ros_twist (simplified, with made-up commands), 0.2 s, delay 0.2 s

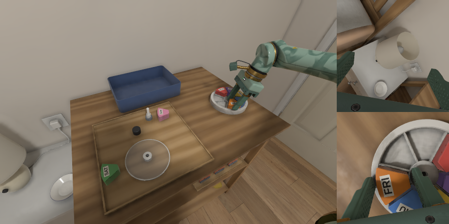R 524 -480 842, 12 27 -96, 91 -40 0, 56. L 399 459 1166, 70 29 -66, 65 -63 42, 110. Base. Head -25 43. Camera 213 -35 1222, 66 -31 -68, -42 -91 0

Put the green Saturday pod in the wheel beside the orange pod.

right_twist: {linear: {x: -0.014, y: 0.100, z: 0.098}, angular: {x: -0.18, y: -0.08, z: -0.22}}
right_gripper: {position: 0.056}
left_twist: {linear: {x: 0.000, y: 0.000, z: 0.000}, angular: {x: 0.00, y: 0.00, z: 0.00}}
left_gripper: {position: 0.110}
cmd_vel: {linear: {x: 0.000, y: 0.000}, angular: {z: 0.00}}
head: {pan: 0.00, tilt: 0.00}
